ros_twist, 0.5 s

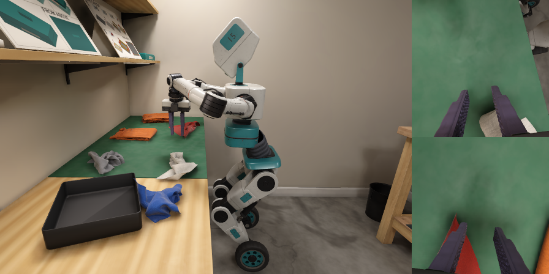R 428 8 68, 4 6 -100, 99 11 5, 47. L 380 255 112, 0 -10 -99, -100 4 0, 39. Base. Camera 172 1336 443, 6 -95 -31, -100 -7 2

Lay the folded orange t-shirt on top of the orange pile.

right_twist: {linear: {x: 0.192, y: -0.009, z: 0.008}, angular: {x: 0.20, y: -0.15, z: -0.09}}
right_gripper: {position: 0.055}
left_twist: {linear: {x: 0.000, y: 0.000, z: 0.000}, angular: {x: 0.00, y: 0.00, z: 0.00}}
left_gripper: {position: 0.039}
cmd_vel: {linear: {x: 0.000, y: 0.000}, angular: {z: 0.000}}
